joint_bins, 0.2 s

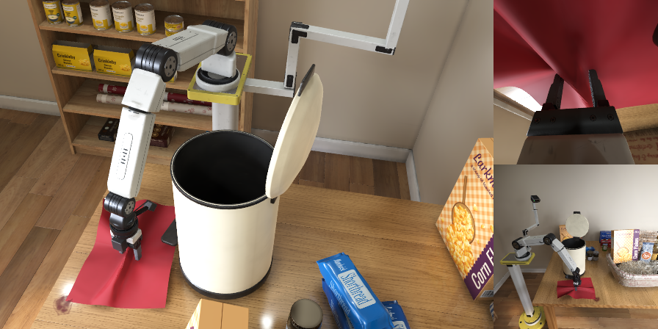R joints 15 71 77 0 32 0, 611 -134 13, 1 0 -100, 26 97 0, 40. Camera 1288 252 1014, -73 -9 -68, -16 99 4

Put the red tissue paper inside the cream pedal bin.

127 127 130 124 127 132 111
